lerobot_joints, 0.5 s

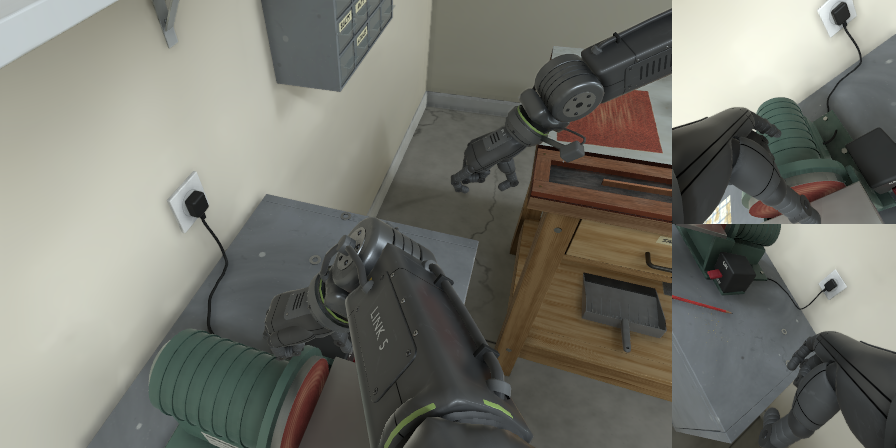R joints 42 120 -60 131 89 -32 9, 345 -431 198, -4 -7 -100, 98 20 -6, 31, tips 13 8 93, 13 67 92, 6 37 63, -8 34 56, -18 33 50. L joints 116 -3 -119 82 82 -61 90, 560 -100 232, 0 0 -100, -100 0 0, 61, tips 13 11 103, 13 -89 104, 6 -37 63, -9 -33 55, -18 -32 51. Torso joints 810. Camera 432 153 719, 19 -66 -72, -98 -20 -8
{"right_j1.pos": 42.3, "right_j2.pos": 120.1, "right_j3.pos": -60.4, "right_j4.pos": 130.8, "right_j5.pos": 89.2, "right_j6.pos": -32.4, "right_j7.pos": 8.6, "right_grip.pos": 39, "right_thumb_x.pos": 13.1, "right_thumb_y.pos": 8.5, "right_thumb_z.pos": 92.7, "right_index_x.pos": 13.1, "right_index_y.pos": 67.5, "right_index_z.pos": 91.9, "right_middle_x.pos": 5.5, "right_middle_y.pos": 36.9, "right_middle_z.pos": 62.7, "right_ring_x.pos": -8.4, "right_ring_y.pos": 33.8, "right_ring_z.pos": 55.7, "right_little_x.pos": -17.5, "right_little_y.pos": 32.7, "right_little_z.pos": 50.4, "left_j1.pos": 115.6, "left_j2.pos": -3.4, "left_j3.pos": -118.8, "left_j4.pos": 81.6, "left_j5.pos": 81.6, "left_j6.pos": -61.0, "left_j7.pos": 90.1, "left_grip.pos": 76, "left_thumb_x.pos": 12.7, "left_thumb_y.pos": 10.6, "left_thumb_z.pos": 103.2, "left_index_x.pos": 13.0, "left_index_y.pos": -88.9, "left_index_z.pos": 103.9, "left_middle_x.pos": 5.5, "left_middle_y.pos": -36.8, "left_middle_z.pos": 62.7, "left_ring_x.pos": -8.6, "left_ring_y.pos": -33.5, "left_ring_z.pos": 55.3, "left_little_x.pos": -17.9, "left_little_y.pos": -32.5, "left_little_z.pos": 50.8, "t1.pos": 809.8}

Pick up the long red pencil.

{"right_j1.pos": 33.9, "right_j2.pos": 97.9, "right_j3.pos": -58.7, "right_j4.pos": 132.1, "right_j5.pos": 66.2, "right_j6.pos": -36.0, "right_j7.pos": 9.8, "right_grip.pos": 16, "right_thumb_x.pos": 14.1, "right_thumb_y.pos": 21.4, "right_thumb_z.pos": 90.4, "right_index_x.pos": 14.6, "right_index_y.pos": 54.4, "right_index_z.pos": 90.1, "right_middle_x.pos": 5.5, "right_middle_y.pos": 36.9, "right_middle_z.pos": 61.7, "right_ring_x.pos": -8.0, "right_ring_y.pos": 33.9, "right_ring_z.pos": 55.4, "right_little_x.pos": -17.7, "right_little_y.pos": 32.4, "right_little_z.pos": 50.6, "left_j1.pos": 115.7, "left_j2.pos": -3.2, "left_j3.pos": -118.8, "left_j4.pos": 81.8, "left_j5.pos": 81.6, "left_j6.pos": -61.0, "left_j7.pos": 90.1, "left_grip.pos": 75, "left_thumb_x.pos": 12.6, "left_thumb_y.pos": 10.3, "left_thumb_z.pos": 103.3, "left_index_x.pos": 13.6, "left_index_y.pos": -89.1, "left_index_z.pos": 104.2, "left_middle_x.pos": 5.3, "left_middle_y.pos": -36.7, "left_middle_z.pos": 63.1, "left_ring_x.pos": -8.7, "left_ring_y.pos": -33.4, "left_ring_z.pos": 55.9, "left_little_x.pos": -17.3, "left_little_y.pos": -32.4, "left_little_z.pos": 51.2, "t1.pos": 809.8}
